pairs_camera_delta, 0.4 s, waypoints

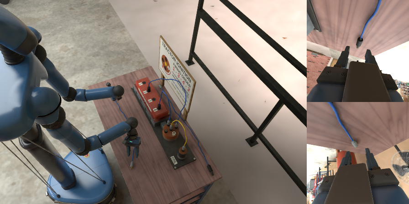R -131 339 1532, 0 94 33, 97 8 -24, 45. L -288 -44 1802, -26 13 96, -79 55 -29, 50. Base. Camera 2319, 1 -59 -81

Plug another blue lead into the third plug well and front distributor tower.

R: position x=-8 y=+18 z=+4 rotation rx=-9.3 ry=-12.4 rz=-0.3 | L: position x=-11 y=-1 z=+25 rotation rx=+7.2 ry=-9.3 rz=+8.1 | base forward=+0 left=+0 turn_left=+0.0
